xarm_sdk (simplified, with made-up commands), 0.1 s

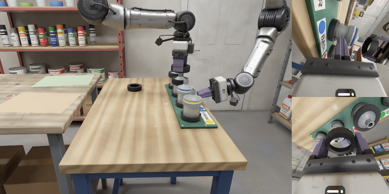R 94 -92 1031, 0 0 -100, -93 37 0, 75. L 126 -4 919, 0 -97 -26, 0 -26 97, 0. Base. Camera 870 -251 1210, -93 2 -37, 2 100 0
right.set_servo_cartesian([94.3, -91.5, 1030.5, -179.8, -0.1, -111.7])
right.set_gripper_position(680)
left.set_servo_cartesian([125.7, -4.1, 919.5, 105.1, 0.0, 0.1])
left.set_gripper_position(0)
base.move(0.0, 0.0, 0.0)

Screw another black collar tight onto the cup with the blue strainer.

right.set_servo_cartesian([119.0, -74.2, 1023.5, -179.8, -0.1, -89.2])
right.set_gripper_position(626)
left.set_servo_cartesian([125.6, -4.3, 919.5, 105.1, 0.0, 0.1])
left.set_gripper_position(3)
base.move(-0.1, 0.0, 0.0)
